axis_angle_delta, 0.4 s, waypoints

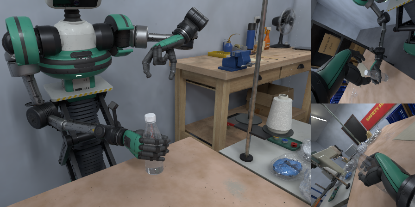R 570 92 108, 46 88 -10, 89 -45 11, 13, tips 18 36 121, 21 66 123, 4 61 122, -12 68 122, -28 93 108. L 478 141 294, 22 -28 -93, 40 90 -18, 60, tips 15 -9 125, 23 -84 126, 6 -84 125, -10 -40 66, -21 -39 59. Camera 1102 -283 474, -79 51 -35, 55 83 -3

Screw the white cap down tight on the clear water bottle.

right position: 0.0 0.0 -0.5; rotation: -0.26 0.93 -0.26 0.2; gripper: 0.0; thumb: 0.1 1.6 -0.6; index: -0.1 -0.8 -0.2; middle: 0.0 0.0 0.0; ring: 0.0 -0.1 0.0; little: 0.0 0.1 0.0
left position: 0.0 0.0 0.0; gripper: 6.0; thumb: 0.0 0.0 0.0; index: 0.0 0.0 0.0; middle: 0.0 0.0 0.0; ring: 0.0 0.0 0.0; little: 0.0 0.0 0.0
